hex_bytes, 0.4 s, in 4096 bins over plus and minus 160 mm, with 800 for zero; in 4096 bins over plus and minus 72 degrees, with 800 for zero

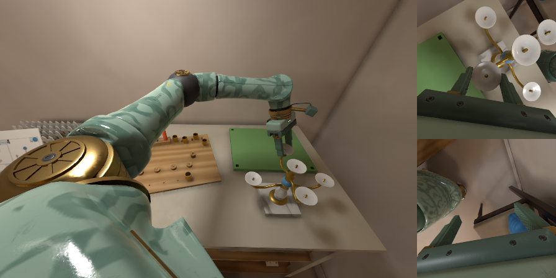R 440 618 -236, 0 100 0, 97 0 -25, 110. L 273 383 387, 28 91 -31, -73 -1 -68, 55. Base. Head 50 41. Camera 1389, 0 66 75, 100 0 0

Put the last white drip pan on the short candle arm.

8008008008008008000007C17FD89A80080080088F800800800800800
